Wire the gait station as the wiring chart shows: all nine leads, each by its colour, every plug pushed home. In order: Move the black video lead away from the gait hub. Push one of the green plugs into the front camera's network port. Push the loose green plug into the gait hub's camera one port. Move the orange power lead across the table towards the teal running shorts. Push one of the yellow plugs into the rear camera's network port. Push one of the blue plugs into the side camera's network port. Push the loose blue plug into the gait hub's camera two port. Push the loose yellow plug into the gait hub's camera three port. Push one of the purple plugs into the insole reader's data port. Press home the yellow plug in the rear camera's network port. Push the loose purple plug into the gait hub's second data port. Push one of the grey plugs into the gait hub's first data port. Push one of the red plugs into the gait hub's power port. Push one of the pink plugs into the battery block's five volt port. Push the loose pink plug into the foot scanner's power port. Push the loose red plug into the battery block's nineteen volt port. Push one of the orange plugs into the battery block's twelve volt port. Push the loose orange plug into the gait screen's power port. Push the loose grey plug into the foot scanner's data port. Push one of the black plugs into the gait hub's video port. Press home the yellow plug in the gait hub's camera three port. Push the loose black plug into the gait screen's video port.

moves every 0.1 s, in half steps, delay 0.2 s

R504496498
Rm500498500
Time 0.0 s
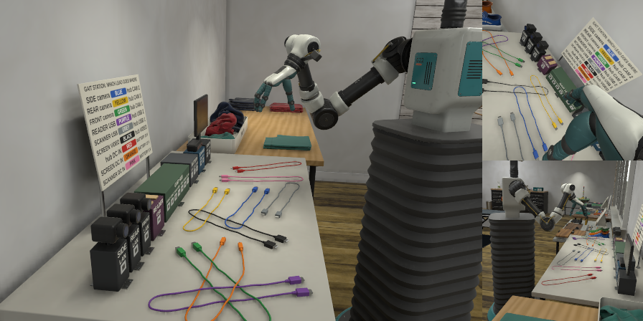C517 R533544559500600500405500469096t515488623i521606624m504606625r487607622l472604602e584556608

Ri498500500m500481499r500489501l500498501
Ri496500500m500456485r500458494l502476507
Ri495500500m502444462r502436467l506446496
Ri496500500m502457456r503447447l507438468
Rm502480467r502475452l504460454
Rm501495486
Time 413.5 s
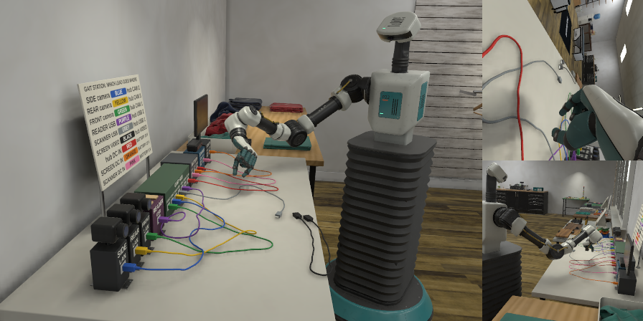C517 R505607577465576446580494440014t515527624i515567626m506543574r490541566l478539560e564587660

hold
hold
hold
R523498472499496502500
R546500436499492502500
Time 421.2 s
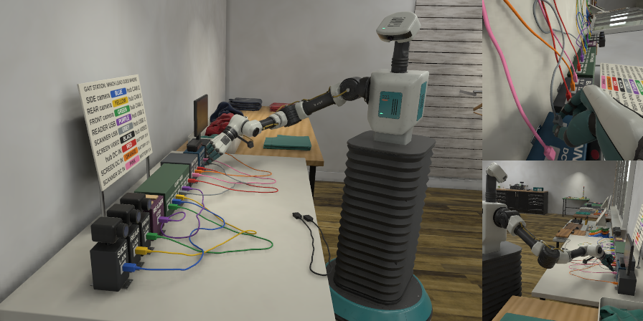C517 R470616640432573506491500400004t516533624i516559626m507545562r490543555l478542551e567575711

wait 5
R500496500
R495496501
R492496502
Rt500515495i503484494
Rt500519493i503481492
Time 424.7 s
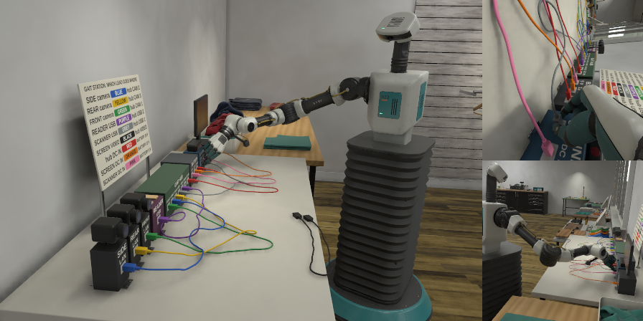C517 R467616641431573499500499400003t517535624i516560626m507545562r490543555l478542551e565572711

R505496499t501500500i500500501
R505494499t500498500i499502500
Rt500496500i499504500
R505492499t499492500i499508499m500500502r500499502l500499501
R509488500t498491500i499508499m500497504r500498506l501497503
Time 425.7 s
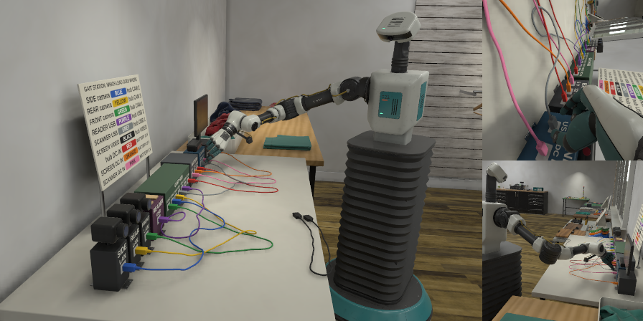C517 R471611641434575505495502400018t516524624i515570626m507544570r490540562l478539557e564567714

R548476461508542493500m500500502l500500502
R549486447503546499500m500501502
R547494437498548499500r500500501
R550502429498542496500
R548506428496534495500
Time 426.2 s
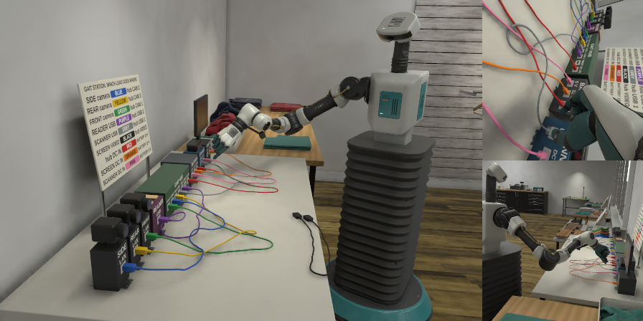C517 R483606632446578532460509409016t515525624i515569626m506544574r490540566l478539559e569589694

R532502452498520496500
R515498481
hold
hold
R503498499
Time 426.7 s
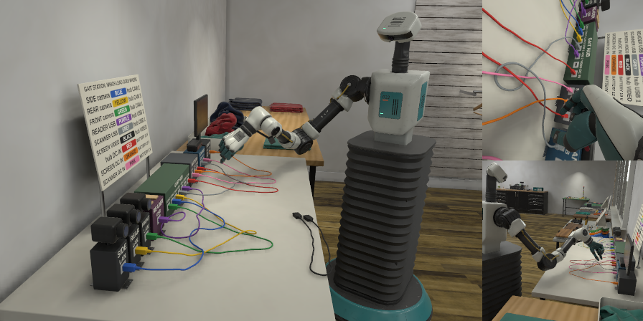C517 R490607622454580538446509416016t515525624i515569626m506544574r490540566l478539560e574599675

hold
hold
R503498499
R503498499
hold
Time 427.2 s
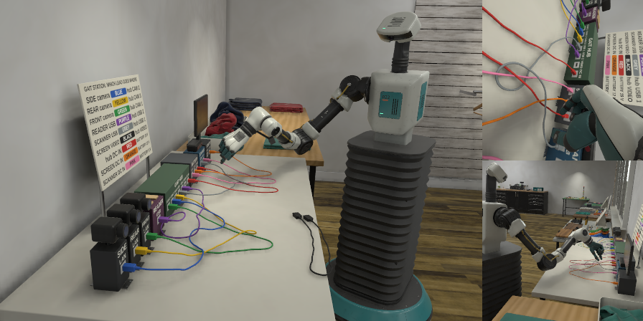C517 R490608622454580538446509416016t515525624i515569626m506544574r490540566l478539560e575599674

hold
B500501501
B502507507
B505519518
B507534531
B509547542
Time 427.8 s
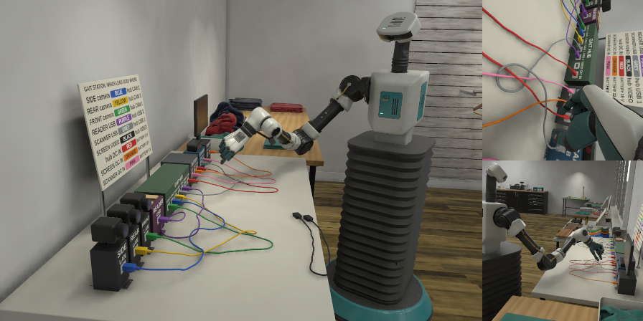C517 R491608619453580537447509416016t515525624i515569626m506544574r490540566l478539560e577599669

B511555549
B512558552
B511555550
B509547543
B507536533
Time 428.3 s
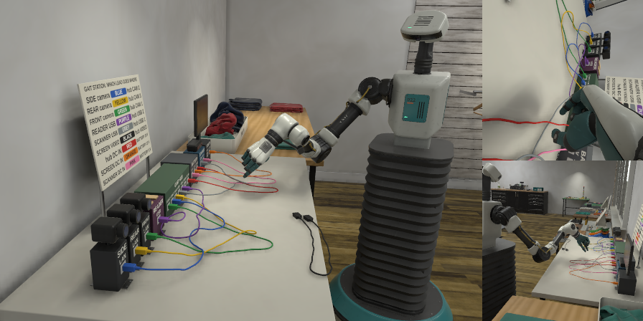C517 R519608569448580530462509408016t515525624i515569626m506544574r490540566l478539560e595599633

B505522521
hold
hold
hold
hold
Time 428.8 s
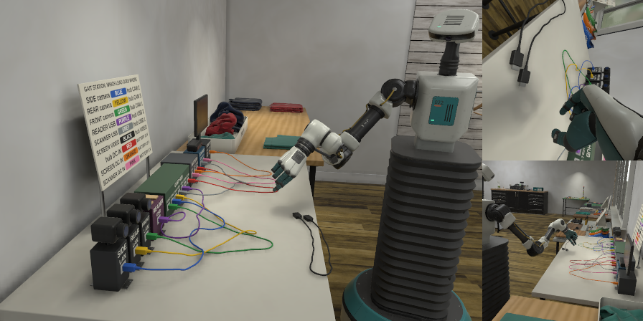C517 R536608547445580525470509405016t515525624i515569626m506544574r490540566l478539560e603599621

hold
hold
hold
hold
hold
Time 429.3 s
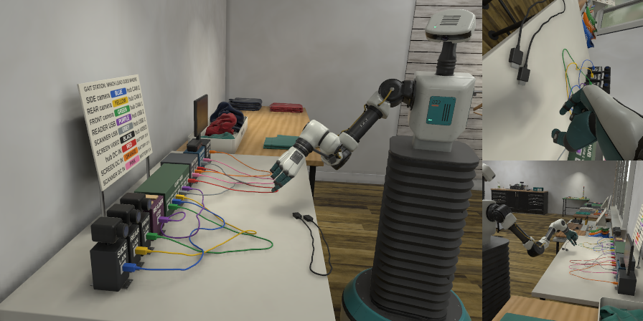C517 R535608547445580525470509405016t515525624i515569626m506544574r490540566l478539560e604599620

R502496501
R504496500
R519498488499510502500
R535502471496522502500
R543504460495536504500
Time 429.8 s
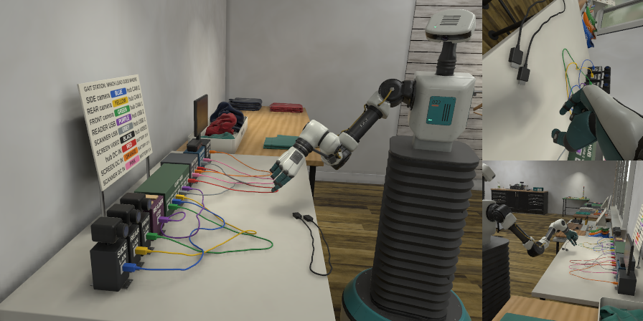C517 R535608547445580525470509405016t515525624i515569626m506544574r490540566l478539560e604599620

R541506461499548506500
R537508464501556507500
R536510465501560510500
R534516464504562514500
R531524465505560515500
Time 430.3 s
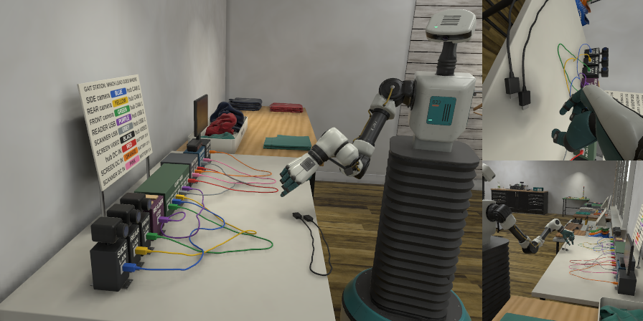C517 R544610539454579541439505421016t515525624i515569626m506544574r490540566l478539560e619603599

R525530473503542511500
R514534483501522505500
R506524494501508503500
hold
hold
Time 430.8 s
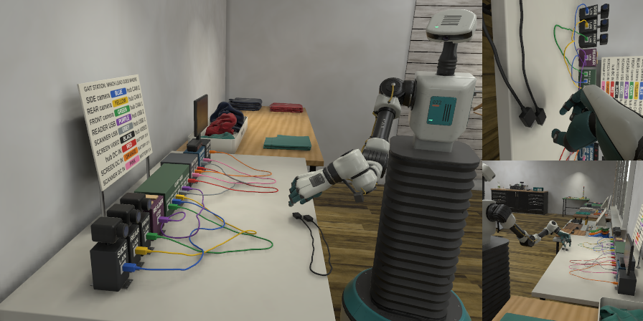C517 R551618532469574559411500454016t515525624i515569626m506544574r490540566l478539560e628596582

hold
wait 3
R502496504
hold
hold
hold
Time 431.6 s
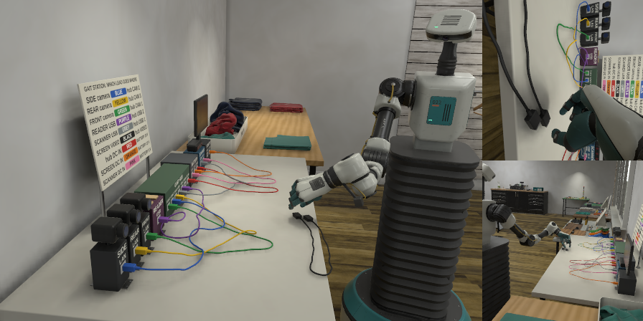C517 R551619532469574560411500454016t515525624i515569626m506544574r490540566l478539560e629596582

R502504497
R504512493
R505520491
R504522493
R504520498
R503514499498498499500
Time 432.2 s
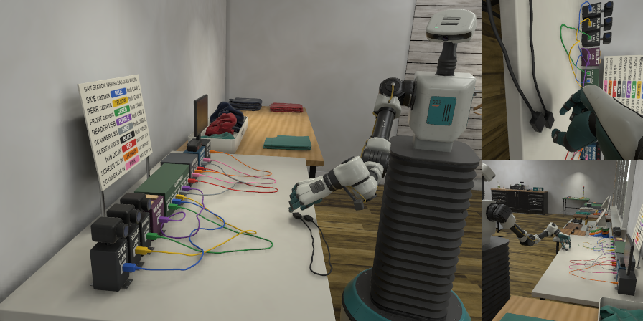C517 R552622531469574560411500454016t515525624i515569626m506544574r490540566l478539560e629595581

R503508502
R503500502500500500500
hold
hold
R502496501i500498499
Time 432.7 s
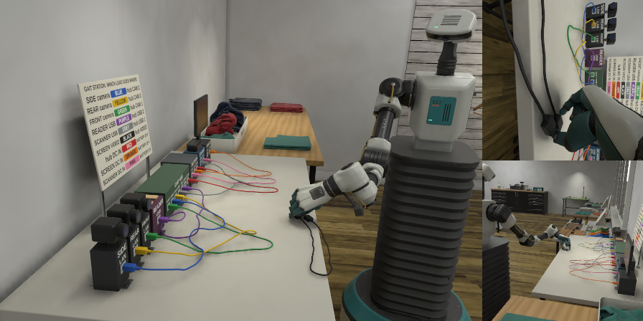C517 R552626530469574559411500454016t515525624i515569626m506544574r490540566l478539560e629596581

Rt500504501i500494500
Rt500504500
R502498501t501505500
Rt500506500i500494500
Ri501493500
Rt500501500i500497499
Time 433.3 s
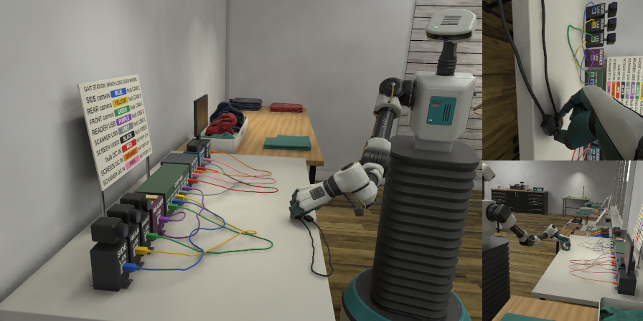C517 R552626530469574559411500454010t515529624i515565626m506544574r490540566l478539560e629596581

Rt502512496i503485495m500500498r500500498l501500499
Rt503524490i505475489m500500497r500500497l501500497
Rt504532486i506469485
Rm500500497r500500497
R506490501501498498500t506530487i500469485m500500497r500500497l501500497
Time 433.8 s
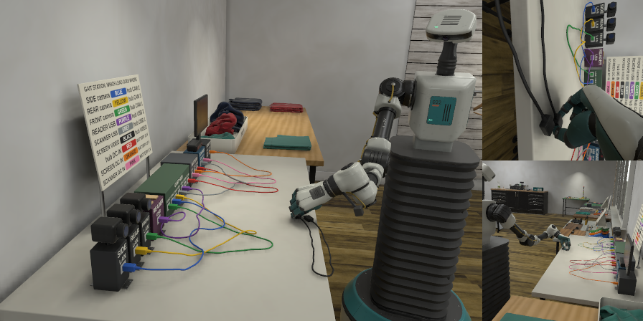C517 R551625530469574559411499454006t514531624i520561626m506544572r490540564l479539558e629596581

R502460504501494498500t510530487m500500497
R489434515498486499500t510527489i504473488m500500497r500500497
R471424532495476497500t509519494i502481493m500500497r500500497l500500498
R447434553493466496500t506514495i501486495m500500497l500500498
R429454568495462497500t503517495i502484495m500500497r500501497l500501498
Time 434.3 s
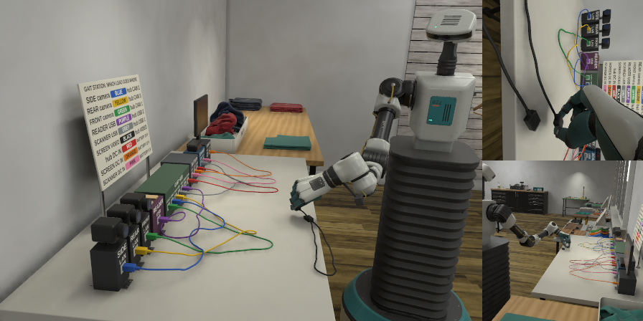C517 R550617532465575556415500448006t514532624i516561625m506544568r490540560l479539554e629597582

R422474573497460498500t501520493i503481493m500500497
R422482573497460498500t501523491i504478491m500500497l500501499
R427484567497466498500t502526490i505475489m500501498r499501499l500501499
R438486557498476499500t502529488i506472487
R459490539500488500500t502532486i506469485r500502499l500501499
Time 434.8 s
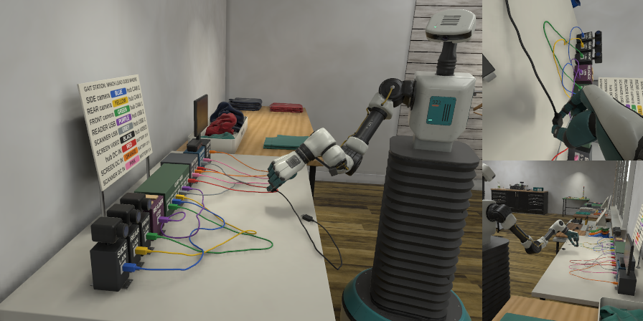C517 R528609550450578537440500420007t517531624i515561625m506545563r490541557l479540552e607600612

R483494518500496500500t501528489i505473488
R500496504t500520493i503481493m500500499l500501499
Rt500515495i502486495r499501499
hold
hold
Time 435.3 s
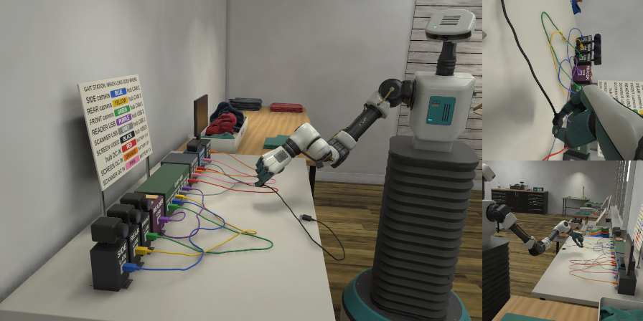C517 R522608555448578534444500417007t516531624i515561625m506545562r490543556l478542551e601597620

Rm500500501
R501496503
hold
hold
hold
B502499500
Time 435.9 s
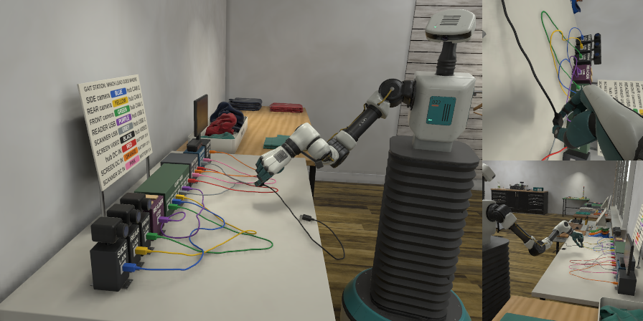C517 R522608555448578535444500417007t516531624i515562626m506545563r490543555l478542550e601597620

B509492499
B519482498
B529474497
B533471497
B531473497
B521481498
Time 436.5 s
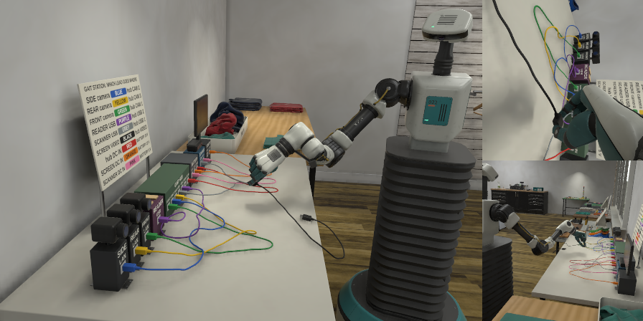C517 R511608551448578535444500417007t516531624i515562625m506545563r490543555l478542550e588597614

B509492499
hold
Rt500514496i503484495
hold
hold
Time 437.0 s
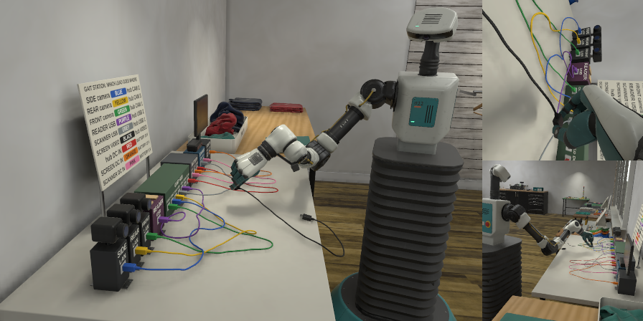C517 R502607547449578535443500418007t516531624i515562625m506545563r490543555l478542550e582597612

hold
hold
hold
hold
Rt503515495
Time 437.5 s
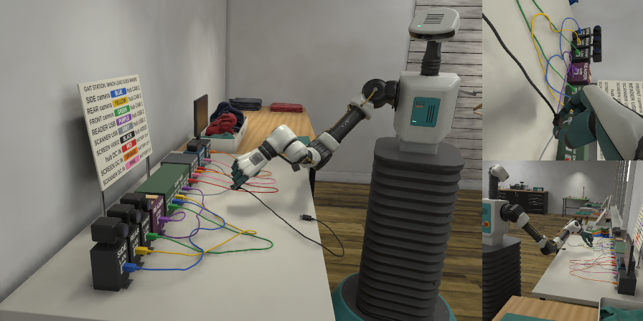C517 R502608547449578535443500418008t514531624i516561626m506545563r490543555l478542550e582597611

hold
R499496502
R475500523503492499500
R445504552506482501500
R421510574507470499500t502518495i502482494
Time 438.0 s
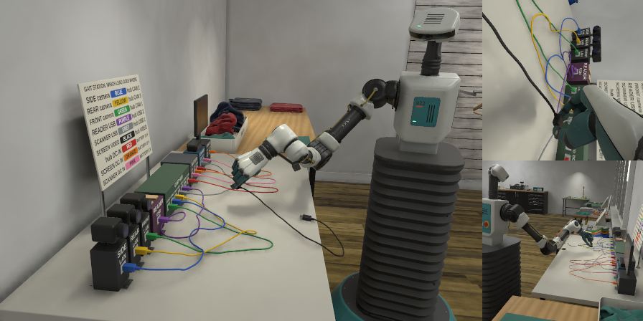C517 R501608547448578535444500417007t515531624i516561626m506545563r490543555l478542550e580596614

R412510581509460496500t503522493i503479492l500500501
R411510578506456497500t503525491i503476490
R415512572502456497500t504528489i505473488
R428516553494466503500t504530487i503470485
R441518535487476511500t507531487i500469484
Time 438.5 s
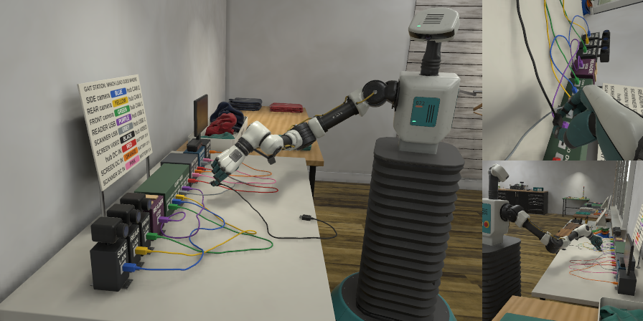C517 R481611564441577525468507405007t515531624i518561626m506545563r489543555l478542551e568581635

R450516522490484510500t508531486i505469485
R455510514494490506500t507526490i505475489l501500500
R475502504t505520493i503481493m500500499
Rt502515495i502486495
R504496500
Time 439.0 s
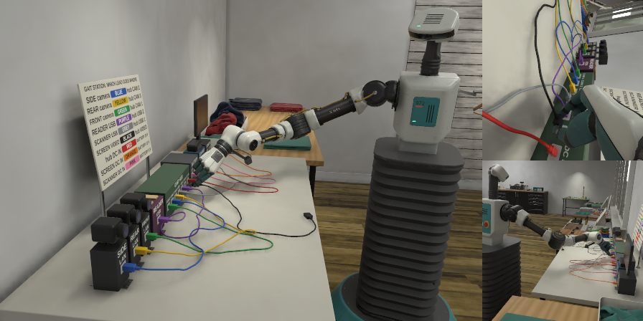C517 R463616572434575507489500401007t517531624i515561625m506545563r489543555l478542551e565575635

hold
Rt500515496m500500501
Rt500514496
hold
hold
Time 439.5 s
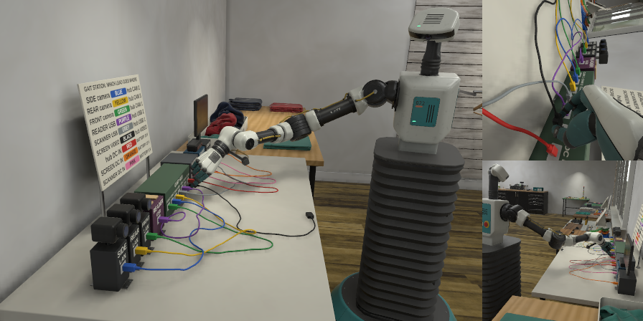C517 R463616572434574507489500401007t517531624i515562625m507545562r489543555l478542551e565575635

hold
R503496502502498501500
R501496503501490503500
R499496502501482503500
R494494503501484503500
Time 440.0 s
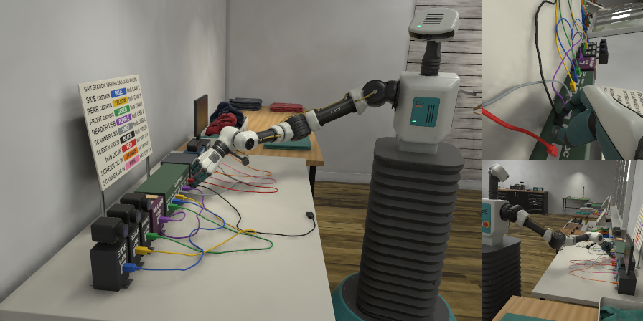C517 R463616572433574507489500401007t517531624i515562625m507545563r489543555l478542551e565575635

R495494501
R497496501
hold
Rt500517494i503484494
Rt500520493i504481493
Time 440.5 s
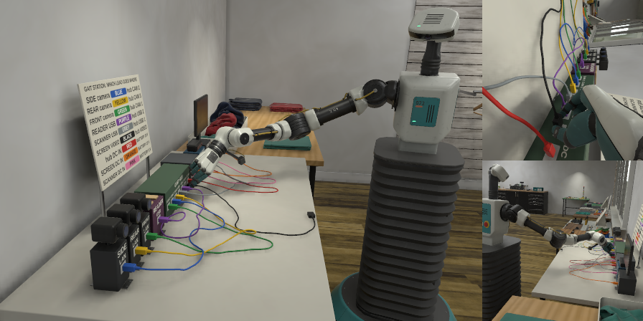C517 R461616572432573501499501400007t517531624i515561625m507545563r489543555l478542551e564573632

Rt500523491i504478491
Rt500524491i503477491
Rt501521493i502479492
Rt502524491i505476490
Rt502526490i505474489
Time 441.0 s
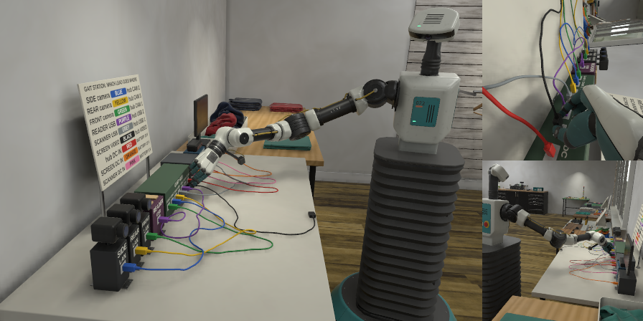C517 R461617572432573501499501400007t516531624i515561625m507545563r489543555l478542551e564573632

Rt502529488i505472487
Rt503531486i506469485
R500494504
R495494504
R493494505
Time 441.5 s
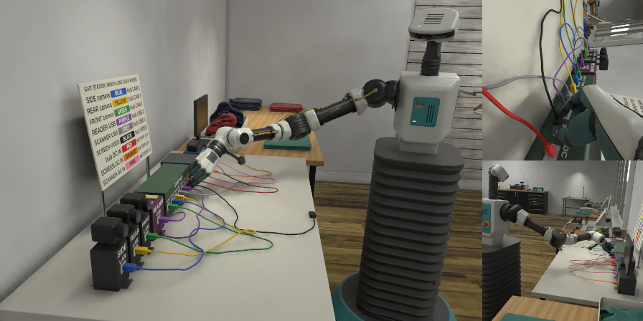C517 R461617572432573501499501400006t515532624i517561625m507545563r489543555l478542551e564573632

R490494506
R490496506
hold
hold
hold
